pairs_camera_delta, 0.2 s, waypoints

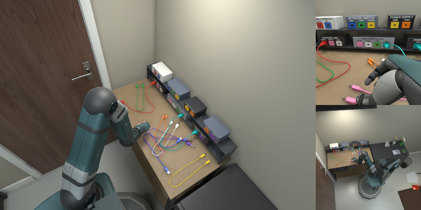R -105 123 1078, -27 0 96, 93 -26 26, 14, tips 15 27 125, 15 67 125, 7 44 74. Base. Camera 977, 3 -65 -76

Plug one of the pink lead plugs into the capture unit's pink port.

position x=-3 y=+0 z=+12 rotation rx=+0.0 ry=-0.6 rz=-0.8 grip=-1 index index_x=+0 index_y=-1 index_z=+1 middle middle_x=+0 middle_y=+0 middle_z=+0 | base forward=+0 left=+0 turn_left=+0.0
